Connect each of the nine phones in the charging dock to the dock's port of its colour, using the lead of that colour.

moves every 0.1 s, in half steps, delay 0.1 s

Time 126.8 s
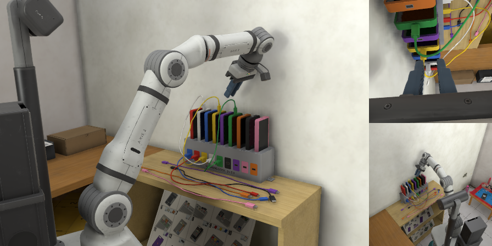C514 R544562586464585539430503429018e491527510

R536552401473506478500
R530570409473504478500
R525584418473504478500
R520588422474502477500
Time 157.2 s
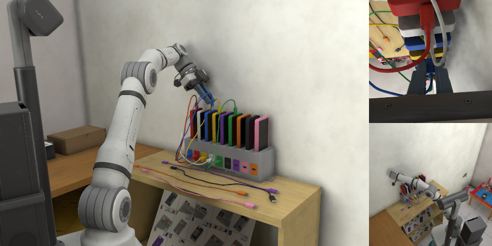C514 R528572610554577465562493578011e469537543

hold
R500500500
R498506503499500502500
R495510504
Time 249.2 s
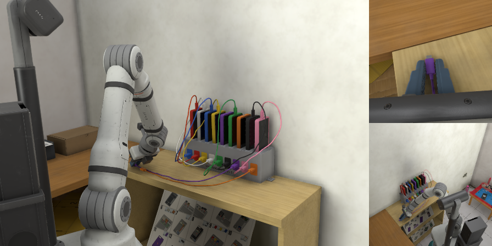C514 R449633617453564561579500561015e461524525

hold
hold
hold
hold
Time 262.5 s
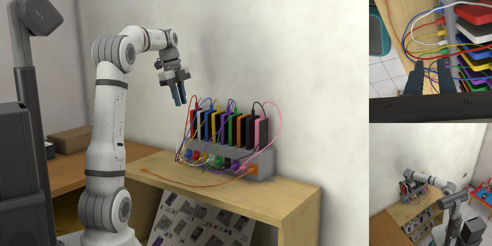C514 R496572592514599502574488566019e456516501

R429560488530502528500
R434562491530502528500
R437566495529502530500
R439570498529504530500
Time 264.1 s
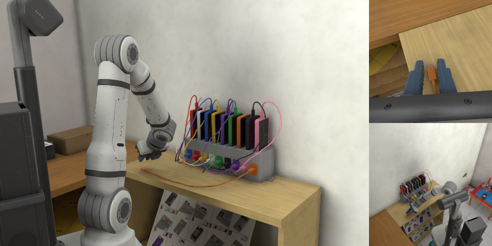C514 R460623601458564564584500555019e460517506

hold
hold
R500506500499498502500
R497516501499492502500
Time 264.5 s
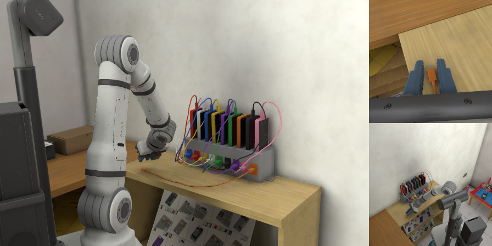C514 R460623601458564564584500555019e460517507

R496528503500486500500
R496536503500484500500
R497534501500488500500
R499530502500494500500
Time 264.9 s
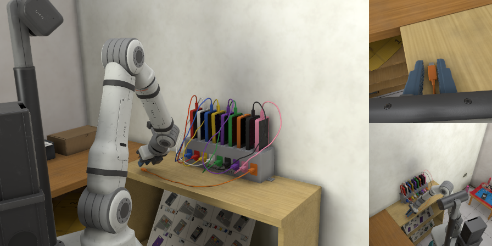C514 R460629602452564560579501562019e463519512

R499522502
R500518500
R500512500
hold
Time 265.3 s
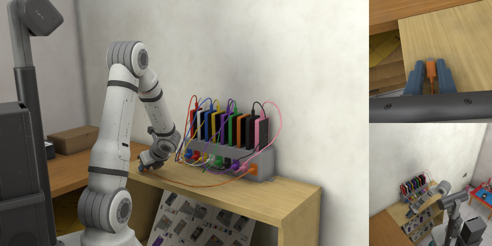C514 R460633602451564560578500563019e466521517

R500506500500500500481
hold
hold
hold
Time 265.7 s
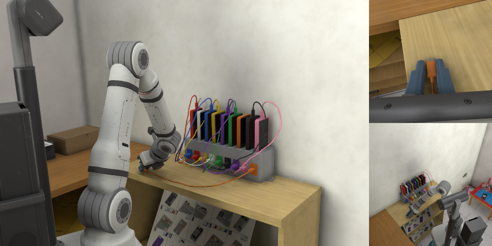C514 R459633602451563560578501563013e466521517

hold
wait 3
R502490501497500496500
R504470497496500495500
R509436489490500492500
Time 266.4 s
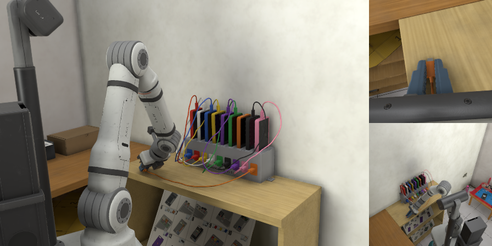C514 R460631602452565559577500563011e464520515

R514410478483502489500
R520396468477502483500
R525398459474502481500
R538410443470502479500
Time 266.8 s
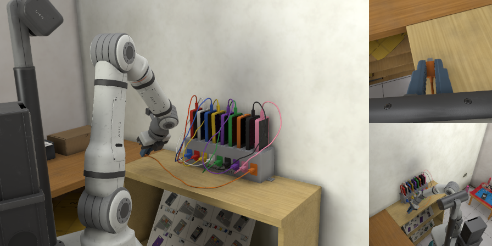C514 R463615597458575551578501563011e459516502

R549422429469502478500
R557436413468500475500
R561450406468500475500
R564462401467500477500
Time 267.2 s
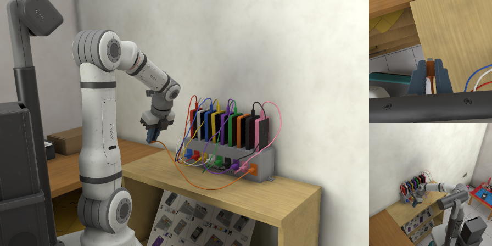C514 R472600582471589535579502562011e452513486

R568470398469498478500
R571476397469498478500
R572478398470496479500
R574480399470496479500
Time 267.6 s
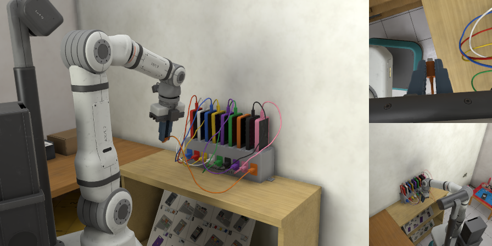C514 R487593560487598513578502562011e447513476

R578480401472496480500
R583478404472496480500
R586476411472496480500
R595472423470494479500
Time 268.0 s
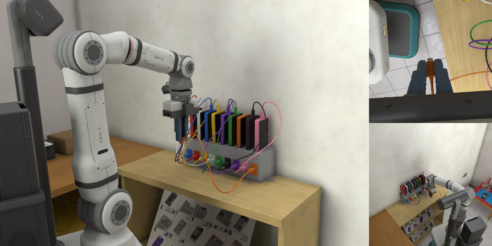C514 R503588541501600495577503563011e444513474

R600468439471492477500
R607462468472492476500
R608458496472492476500
R602458534474490477500
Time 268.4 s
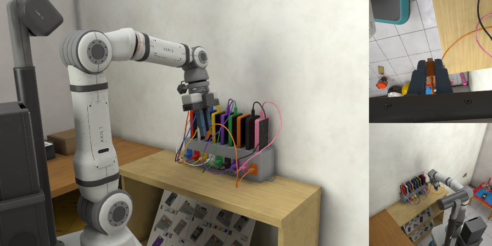C514 R524580533517596477575502566011e450513481

R591464562478490478500
R575468583484490480500
R565474593486492481500
R556480602489492483500
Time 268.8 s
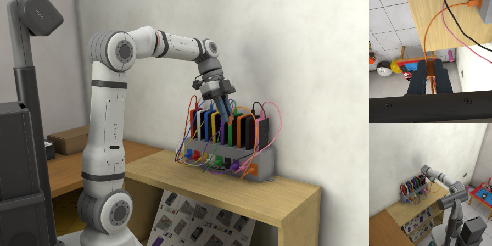C514 R540573547532589467571501571011e462515496

R550486608488492484500
R545490609490490485500
R540494609493490484500
R537500607495490484500
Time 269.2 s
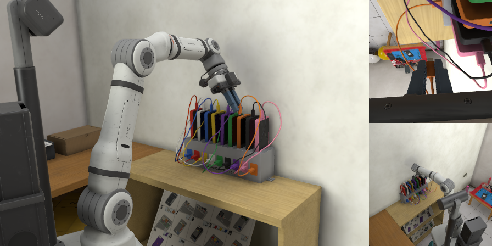C514 R549571569543582463567499575011e472522515

R532504603495492484500
R524508580499492486500
R515510552501492489500
R506504522
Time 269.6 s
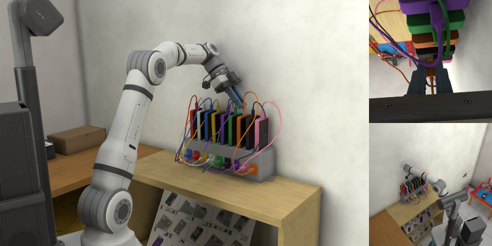C514 R555572585552577463563495578011e477528526

R502502508
hold
hold
hold
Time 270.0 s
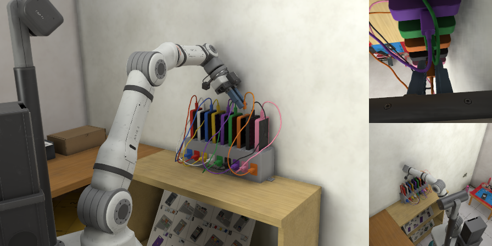C514 R555572587553577465561494579011e477529528

hold
R499506502
R495510504500502500500
R495514504
R496514503
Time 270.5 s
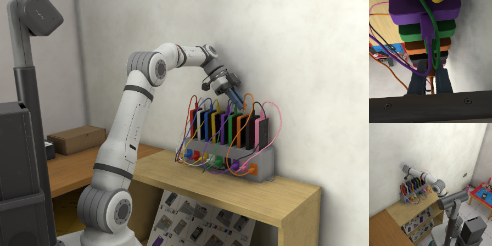C514 R555573587553577464562494578011e477529528

R499514502
R499512502
R500512500499502502500
R501514498
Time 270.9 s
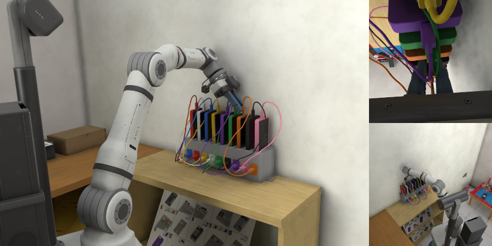C514 R554576587553577464562494578011e477530529

R501518498
R502520497497500501500
R504524497
R505528498
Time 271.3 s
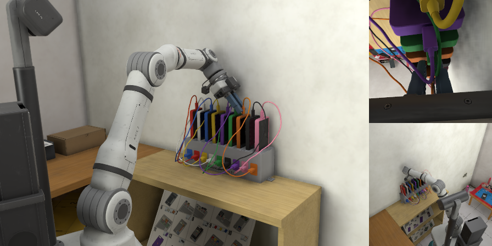C514 R554577587552577464563494578011e477530529

hold
hold
R503522499
R502518501
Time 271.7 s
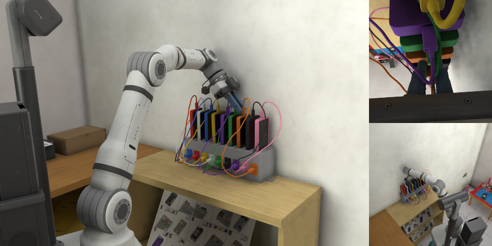C514 R554577587553577464563493578011e477530528

R502516501
R502514501
hold
hold
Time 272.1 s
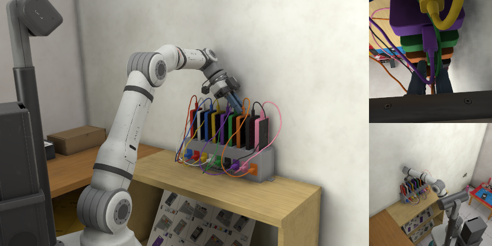C514 R554577587552577464563494578011e477530529

R502500501
R499488502
R497488501
R498492499
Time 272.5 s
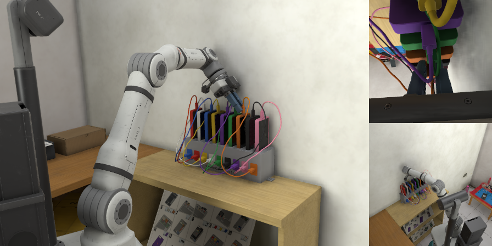C514 R554575587552577463563495578011e477530529

hold
hold
hold
R503506499
R503514499
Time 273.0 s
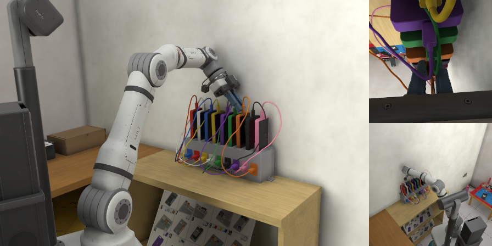C514 R554575587552577463563495578011e477530529

R503516499
R501510498
R503514499
R504522497
